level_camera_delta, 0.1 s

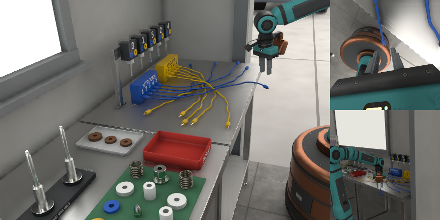R 436 499 1387, 12 99 6, -48 0 88, 30. Camera 1349, -2 44 90, 100 6 0

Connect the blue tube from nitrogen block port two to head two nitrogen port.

R503506501500503501500
